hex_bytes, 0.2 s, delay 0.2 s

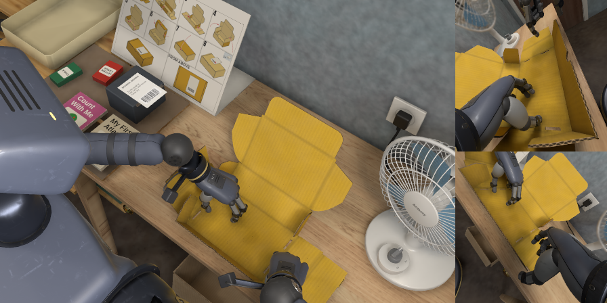R 110 1055 434, 0 100 1, 26 -1 97, 47, tips 15 4 123, 15 90 124, 6 44 75, -10 40 66, -21 39 60. L -9 1099 636, 1 100 1, -96 0 29, 50, tips 15 -14 124, 24 -80 125, 7 -79 125, -10 -40 66, -22 -39 60. Base. Camera 1116, 0 80 60, 100 -1 0

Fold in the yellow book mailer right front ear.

7F19247808008008008147D97FD80080080080080080080080080080080080080080080080080080080080F8008008007F480D800800800800800800800800800800800800800
